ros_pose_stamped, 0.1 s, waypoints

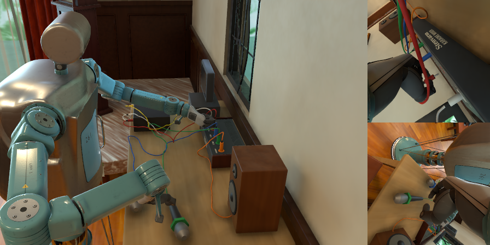R 405 -245 178, 56 47 -68, -82 44 -37, 10, tips 17 29 107, 18 65 107, 7 43 74. L 600 434 102, 91 34 -22, -34 94 2, 0, tips 17 -35 106, 19 -55 108, 6 -45 64. Base. Camera 463 -1061 862, -1 89 -46, 100 1 1
right_pose: {position: {x: 0.4046, y: -0.2448, z: 0.1784}, orientation: {x: -0.526, y: 0.751, z: 0.035, w: 0.398}}
right_gripper: {position: 0.0096}
right_thumb: {thumb_x: 0.0175, thumb_y: 0.0294, thumb_z: 0.1066}
right_index: {index_x: 0.0176, index_y: 0.0646, index_z: 0.1074}
right_middle: {middle_x: 0.0066, middle_y: 0.0433, middle_z: 0.0745}
left_pose: {position: {x: 0.6002, y: 0.4336, z: 0.1020}, orientation: {x: -0.129, y: 0.769, z: 0.118, w: 0.614}}
left_gripper: {position: 0.0000}
left_thumb: {thumb_x: 0.0166, thumb_y: -0.0351, thumb_z: 0.1061}
left_index: {index_x: 0.0188, index_y: -0.0549, index_z: 0.1082}
left_middle: {middle_x: 0.0064, middle_y: -0.0446, middle_z: 0.0636}
base: {forward: 0.0000, left: 0.0000, turn_left: 0.000}

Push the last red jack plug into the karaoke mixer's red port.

right_pose: {position: {x: 0.4054, y: -0.2445, z: 0.1775}, orientation: {x: -0.526, y: 0.751, z: 0.035, w: 0.398}}
right_gripper: {position: 0.0099}
right_thumb: {thumb_x: 0.0177, thumb_y: 0.0287, thumb_z: 0.1073}
right_index: {index_x: 0.0175, index_y: 0.0649, index_z: 0.1074}
right_middle: {middle_x: 0.0066, middle_y: 0.0434, middle_z: 0.0746}
left_pose: {position: {x: 0.5962, y: 0.4336, z: 0.0940}, orientation: {x: -0.158, y: 0.737, z: 0.088, w: 0.652}}
left_thumb: {thumb_x: 0.0201, thumb_y: -0.0545, thumb_z: 0.0950}
left_index: {index_x: 0.0228, index_y: -0.0367, index_z: 0.0955}
left_middle: {middle_x: 0.0064, middle_y: -0.0446, middle_z: 0.0635}
base: {forward: -0.0002, left: 0.0000, turn_left: 0.000}
